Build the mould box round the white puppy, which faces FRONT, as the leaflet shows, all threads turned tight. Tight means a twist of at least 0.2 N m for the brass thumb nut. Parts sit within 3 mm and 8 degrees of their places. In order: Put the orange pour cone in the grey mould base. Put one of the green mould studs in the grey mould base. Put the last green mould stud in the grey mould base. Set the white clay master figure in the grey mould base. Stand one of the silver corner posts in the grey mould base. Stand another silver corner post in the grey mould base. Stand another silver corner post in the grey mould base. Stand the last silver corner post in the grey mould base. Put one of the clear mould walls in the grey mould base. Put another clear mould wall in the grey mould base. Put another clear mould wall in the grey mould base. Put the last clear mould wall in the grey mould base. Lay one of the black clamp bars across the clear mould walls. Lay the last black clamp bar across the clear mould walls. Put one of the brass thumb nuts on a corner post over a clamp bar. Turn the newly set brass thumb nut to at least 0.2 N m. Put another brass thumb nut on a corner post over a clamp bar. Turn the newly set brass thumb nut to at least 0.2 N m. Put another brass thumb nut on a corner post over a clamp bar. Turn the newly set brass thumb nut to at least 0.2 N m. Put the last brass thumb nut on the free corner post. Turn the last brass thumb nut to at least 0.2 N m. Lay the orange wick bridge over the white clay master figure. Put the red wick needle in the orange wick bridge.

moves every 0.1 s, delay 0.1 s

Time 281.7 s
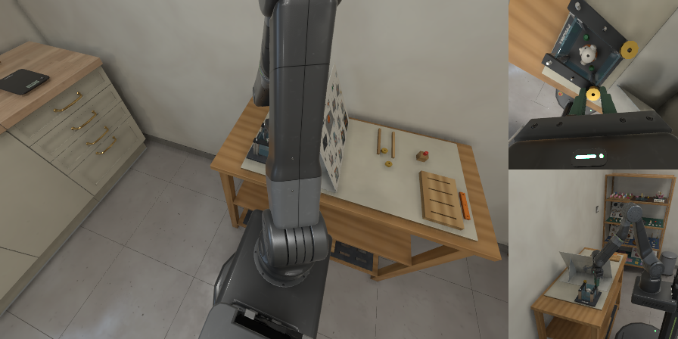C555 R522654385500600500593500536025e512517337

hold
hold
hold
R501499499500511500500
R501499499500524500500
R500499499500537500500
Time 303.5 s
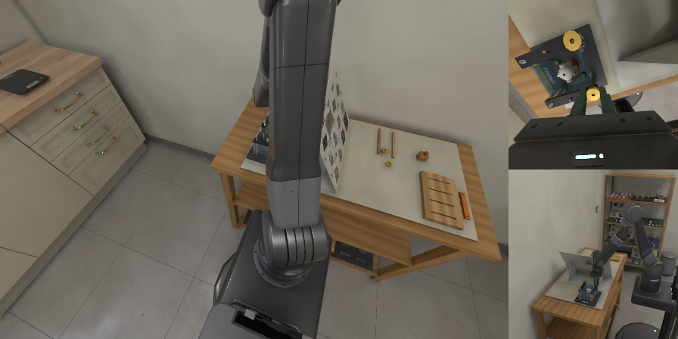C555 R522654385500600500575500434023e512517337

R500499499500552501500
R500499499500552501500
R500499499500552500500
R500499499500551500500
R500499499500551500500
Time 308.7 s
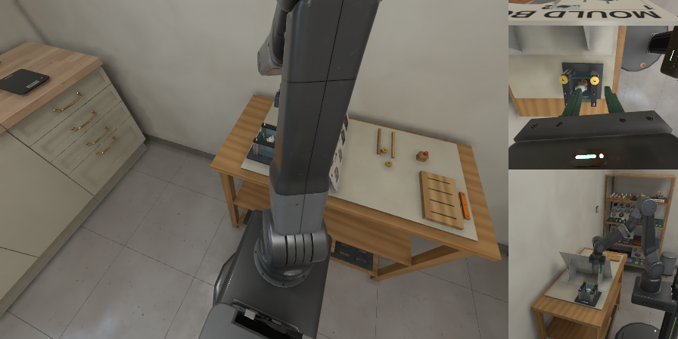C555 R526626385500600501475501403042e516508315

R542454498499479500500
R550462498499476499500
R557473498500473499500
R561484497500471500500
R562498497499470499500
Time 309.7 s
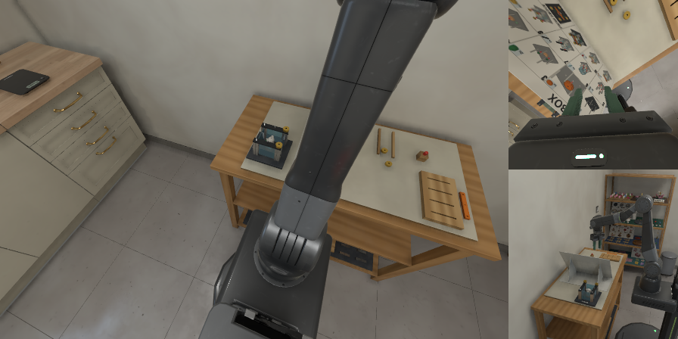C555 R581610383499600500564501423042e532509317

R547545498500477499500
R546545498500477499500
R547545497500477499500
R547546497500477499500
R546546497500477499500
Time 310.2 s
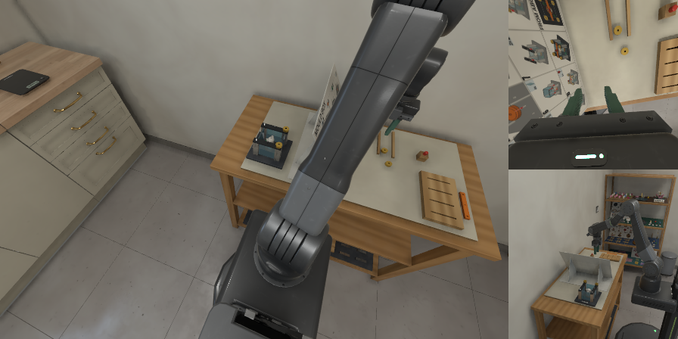C555 R610636382499600500592501461042e556523335

R545546497501478499500
R544545497501478499500
R542544497500479499500
R532541498500484499500
R520537498500490499500
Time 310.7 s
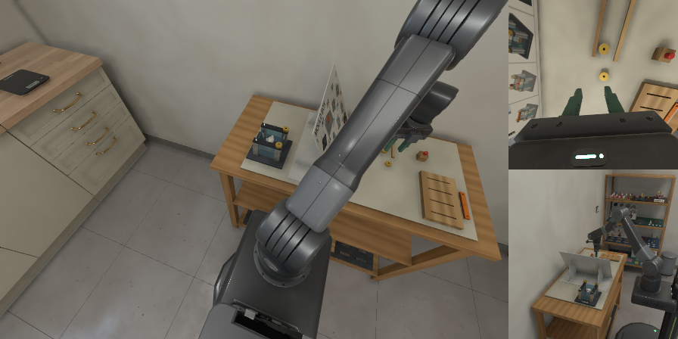C555 R633660381499600500600501500042e576541345

R509527499500495499500
R502518499
R499508499
hold
hold
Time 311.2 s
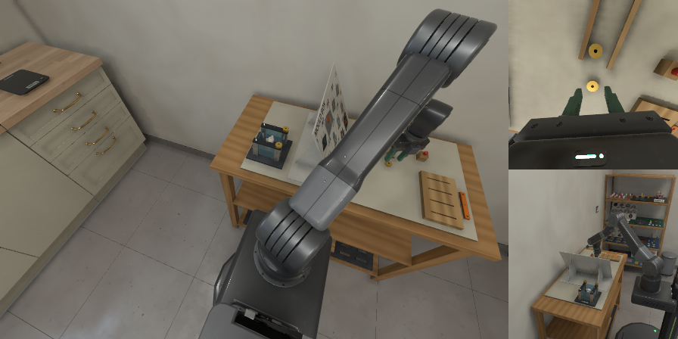C555 R637670380500600500600500506042e580547347

hold
hold
hold
R498499500
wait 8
R499504500
R498510500
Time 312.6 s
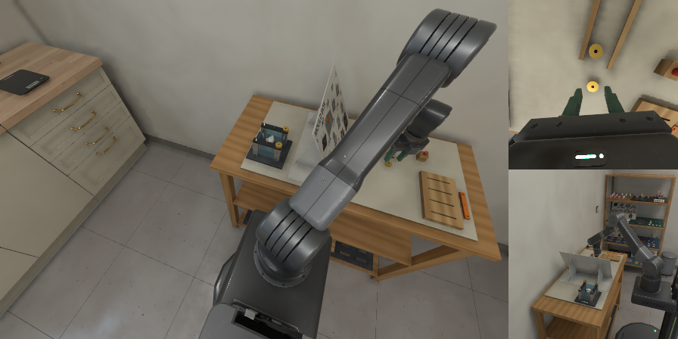C555 R637670380500600500600500506042e579547347

R498514499
R499515499
R499512499
R499507500
hold
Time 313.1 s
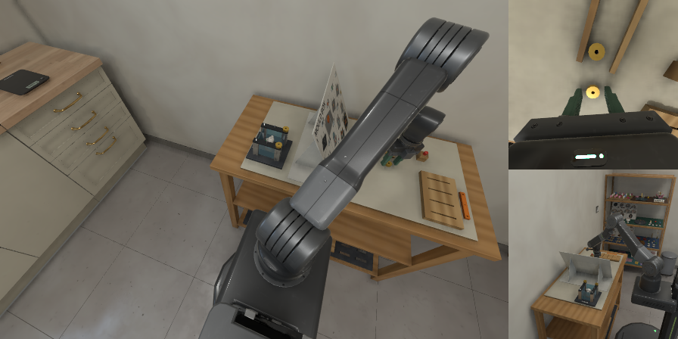C555 R637677380500600500600500506042e581551349

hold
R499499499500499500460
R499499499500499500460
R499499499500500500460
hold
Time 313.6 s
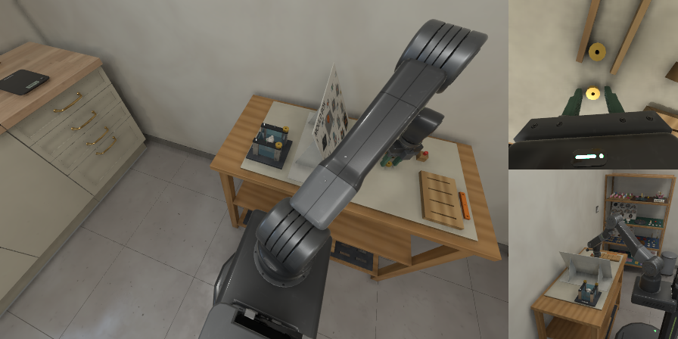C555 R637678380500600500600500507042e582551350

R499499500500500500462
hold
hold
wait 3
R498491499
R497481500
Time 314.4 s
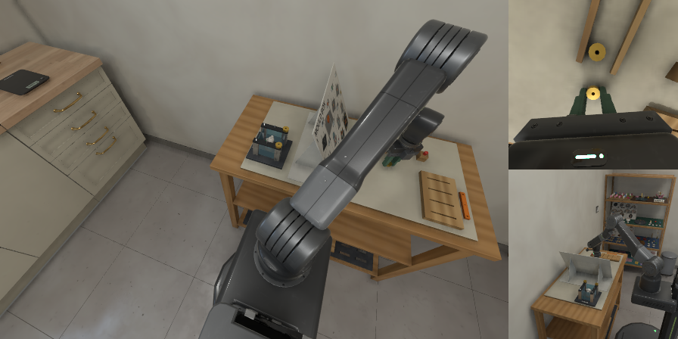C555 R637678381500600500600500507024e582551350

R492465501500496500500
R486453503500492500500
R474450506500485500500
R463454509500478500500
R456458512500474500500
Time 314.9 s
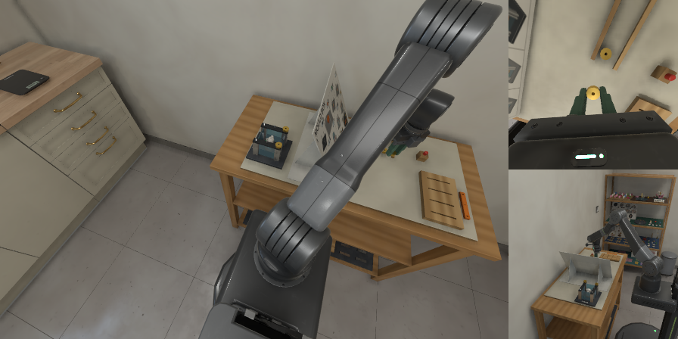C555 R630659382500600500598500520024e572538345

R453460512500472500500
R452461512500472501500
R452461512500472501500
R452461512500472500500
R452461512500472500500
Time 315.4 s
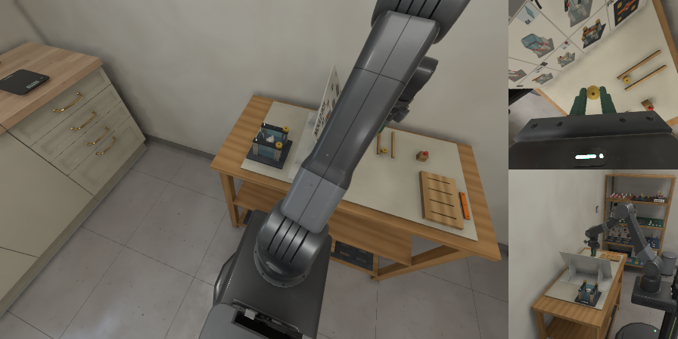C555 R603635390500600500572500570024e548520336

R452461512500472501500
R453461512500471501500
R452462512500471500500
R451464512500471500500
R448470513500469501500
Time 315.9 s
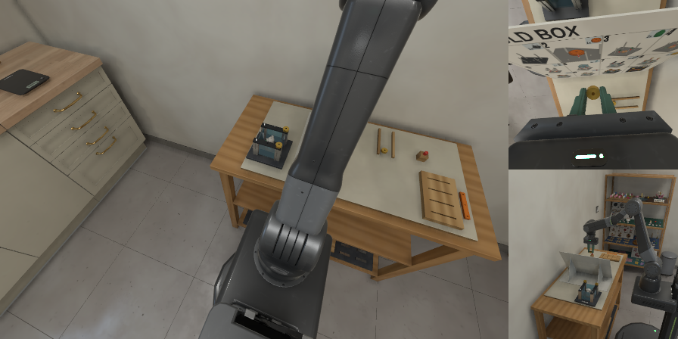C555 R580617396501600500530500595024e535513328

R446476514500467501500
R443484515500466500500
R441493516500465500500
R441505515500465501500
R443514515500466501500
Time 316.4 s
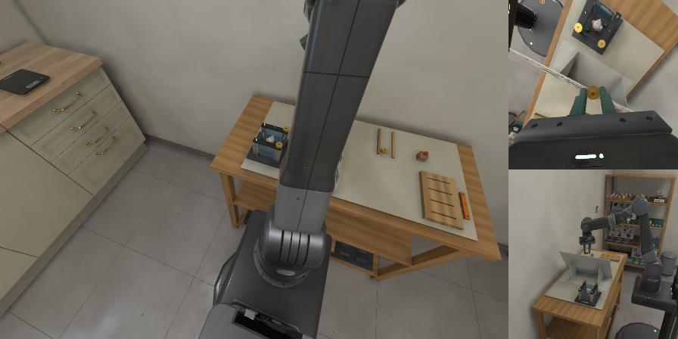C555 R547606405501600500462500593024e521511324

R446522514500467501500
R448529514500469501500
R452536513500472501500
R458542511501474500500
R467548508501479500500
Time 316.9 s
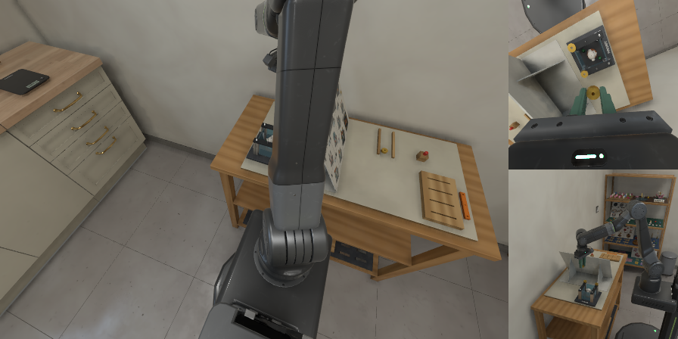C555 R519621412500600499417501556024e512515335

R475551506500485501500
R485548504500491501500
R493540501501496501500
R498527499
R500516499
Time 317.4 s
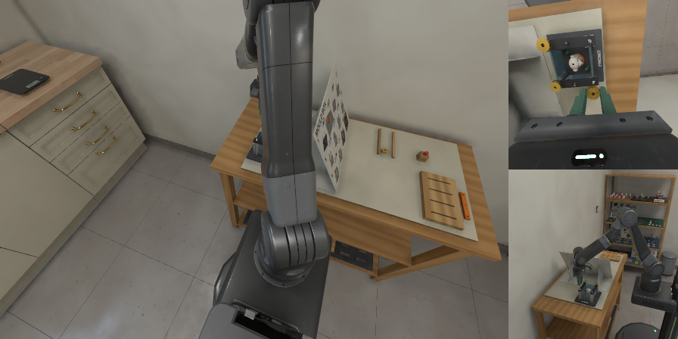C555 R509644415500600500407500538024e507523346

R501507499500500500500
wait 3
R500499499
hold
R501499498
hold
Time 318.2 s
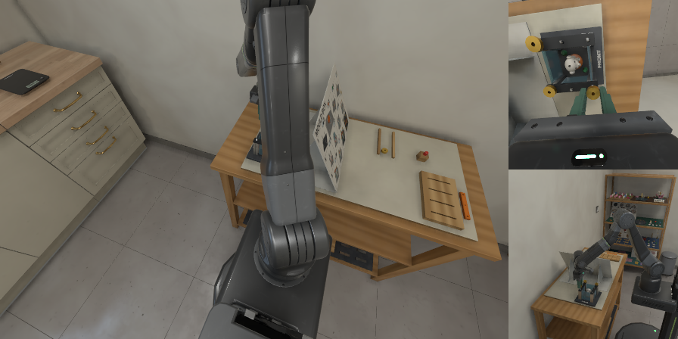C555 R509648415500600500407500537024e506525349

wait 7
R501500499
R501502499
R500503499
R500504498
R501504498
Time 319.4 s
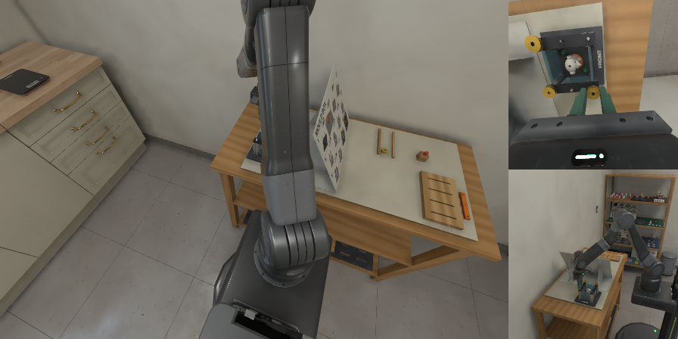C555 R509649415500600500407500537024e506525350

R501504499
R501503500
R500503499
R500503499
R500504499
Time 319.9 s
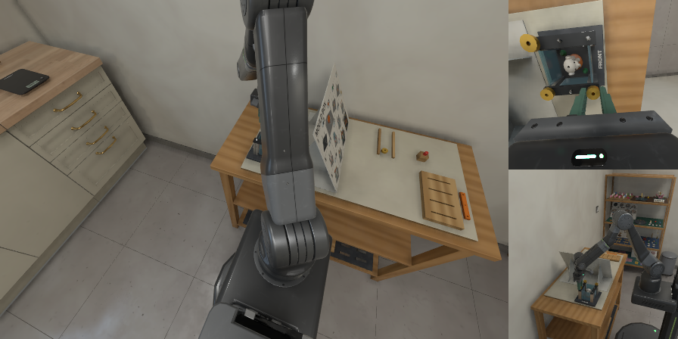C555 R509652415500600500407500537024e506526351

R501503499
hold
hold
R500500499500512500500
R500500499500525500500
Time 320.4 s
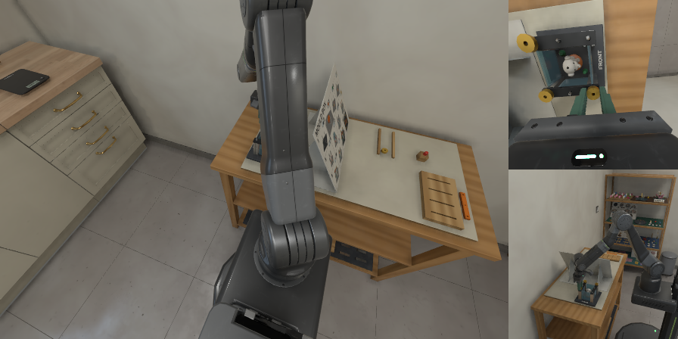C555 R509653415500600500407500537023e506527352

R500500499501539500500
R500500499500550500500
R500500499500554500500
R500500499500555500500
R500500499500555500500
